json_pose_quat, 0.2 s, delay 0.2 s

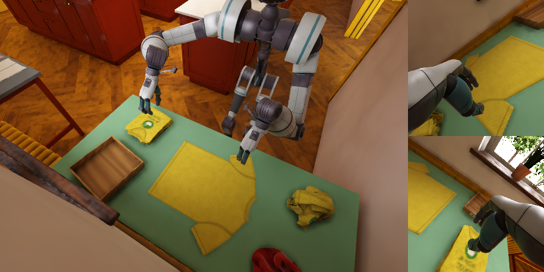R 627 -357 227, 1 0 -100, 100 0 1, 49, tips 22 22 153, 30 92 155, 6 92 155. L 601 158 151, 0 0 -100, -100 0 0, 49, tips 22 -23 153, 30 -92 155, 6 -92 155. Base. Camera 1123 200 974, -51 -26 -82, -49 87 2
{"right": {"position": [0.627, -0.357, 0.227], "rotation": [0.001, 0.706, 0.709, 0.003], "gripper": 0.049, "thumb": [0.022, 0.022, 0.153], "index": [0.030, 0.092, 0.155], "middle": [0.006, 0.092, 0.155]}, "left": {"position": [0.601, 0.158, 0.151], "rotation": [0.001, -0.707, 0.707, -0.001], "gripper": 0.049, "thumb": [0.022, -0.023, 0.153], "index": [0.030, -0.092, 0.155], "middle": [0.006, -0.092, 0.155]}, "base": [0.000, 0.000, 0.000]}

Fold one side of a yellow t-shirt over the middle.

{"right": {"position": [0.628, -0.291, 0.182], "rotation": [0.001, 0.705, 0.709, 0.004], "gripper": 0.040, "thumb": [0.022, 0.027, 0.153], "index": [0.030, 0.086, 0.155], "middle": [0.006, 0.088, 0.155]}, "left": {"position": [0.577, 0.168, 0.125], "rotation": [0.001, -0.710, 0.704, -0.001], "gripper": 0.039, "thumb": [0.022, -0.028, 0.153], "index": [0.030, -0.086, 0.155], "middle": [0.006, -0.088, 0.155]}}
